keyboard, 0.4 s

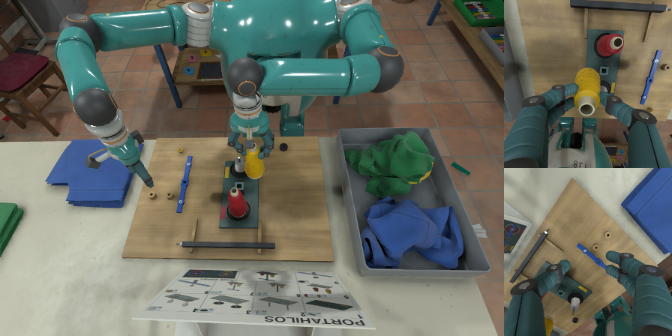R -325 582 387, -1 100 -1, -67 0 74, 52, tips 0 -35 146, 12 34 147, -12 34 147. L -34 570 441, 0 100 0, -100 0 4, 28, tips 0 23 145, 12 -21 146, -12 -23 147. Base. Camera 1622, -5 83 56, 100 6 0

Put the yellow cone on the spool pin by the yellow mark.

L> a42 f6 w59 x15
